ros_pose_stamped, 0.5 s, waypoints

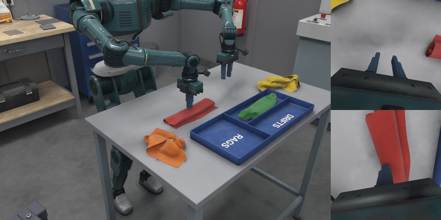R 467 6 33, -1 2 -100, 100 0 -1, 0. L 443 285 83, 1 0 -100, 1 -100 0, 34. Base. Camera 1268 -837 665, -65 57 -49, 67 75 -2
right_pose: {position: {x: 0.4675, y: 0.0064, z: 0.0331}, orientation: {x: -0.708, y: -0.707, z: -0.004, w: 0.008}}
right_gripper: {position: 0.0000}
left_pose: {position: {x: 0.4428, y: 0.2855, z: 0.0825}, orientation: {x: 1.000, y: 0.003, z: 0.005, w: 0.001}}
left_gripper: {position: 0.0336}
base: {forward: 0.0000, left: 0.0000, turn_left: 0.000}

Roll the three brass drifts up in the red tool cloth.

right_pose: {position: {x: 0.4687, y: 0.0069, z: 0.0303}, orientation: {x: -0.706, y: -0.708, z: 0.000, w: 0.010}}
base: {forward: 0.0001, left: -0.0001, turn_left: 0.000}
